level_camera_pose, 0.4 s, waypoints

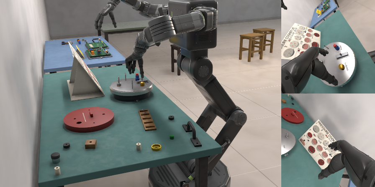R -219 251 1935, 0 100 0, -81 0 -59, 96, tips 15 -12 123, 21 106 124, 4 106 125, -13 107 122, -28 104 102. L -44 471 1631, 0 100 0, 52 0 -85, 96, tips 15 11 123, 23 -104 125, 6 -103 126, -10 -40 66, -21 -39 59. Base. Camera 609, -2 34 94, 100 5 0
R445563734500600500419500441096t500500500i500500500m500500500r500500500l500500500 L489618658500600500552500415096t500500500i500500500m500500500r500500500l500500500 B500500500

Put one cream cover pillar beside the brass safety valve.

L489616651500600500554500416079t500488501i500511500m500510499r500500499
